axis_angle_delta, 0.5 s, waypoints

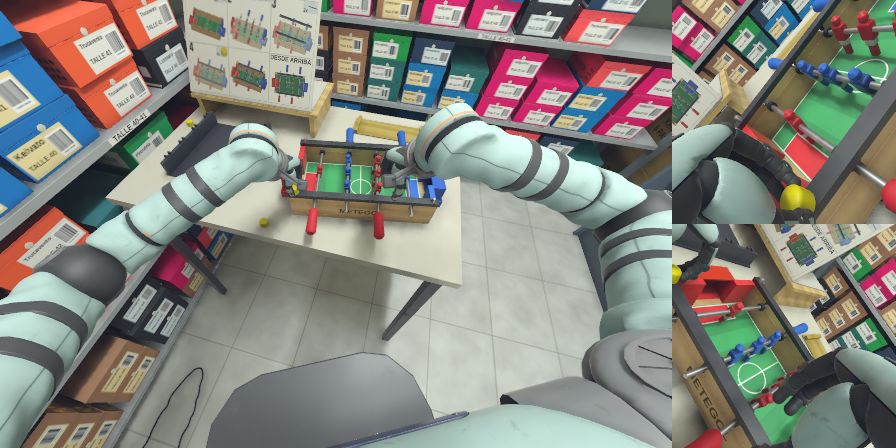R 454 -204 172, 0 0 -100, 100 2 0, 37, tips 12 15 105, 18 64 105, 3 65 106. L 552 -12 102, 0 0 -100, -91 42 0, 16, tips 13 -24 104, 18 -53 105, 4 -52 105. Base. Head -12 49. Camera 127 -17 550, 56 -13 -82, -20 -98 2

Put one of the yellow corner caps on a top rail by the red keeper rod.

right position: 0.0 0.0 0.0; gripper: 3.7; thumb: 0.0 0.0 0.0; index: 0.0 0.1 0.0; middle: 0.0 0.0 0.0
left position: 0.1 0.0 0.0; gripper: 2.3; thumb: 0.0 0.4 0.0; index: 0.0 -0.3 0.0; middle: 0.0 -0.4 0.0
base: 0.0 0.0 0.0
